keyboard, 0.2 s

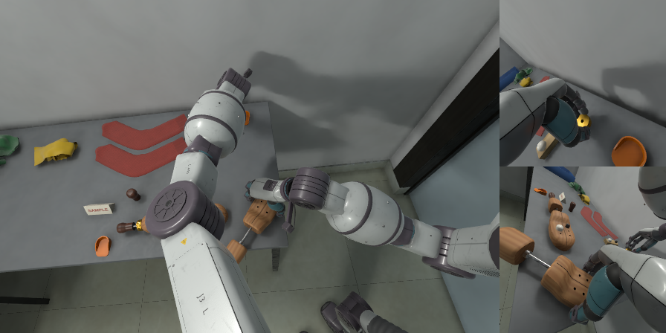R -13 785 294, 0 100 0, -84 0 55, 77, tips 21 7 153, 29 104 154, 6 103 155. L -184 765 659, 2 100 5, 91 0 -42, 26, tips 21 -36 152, 34 -82 154, 9 -84 154. Base. Camera 813, -7 87 49, 100 8 0

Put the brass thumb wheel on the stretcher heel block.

R> x15 L> a2 r13 s38 i3 q2 l4 x15 thumb 0 -1 -1 index 0 1 0 middle 0 1 0
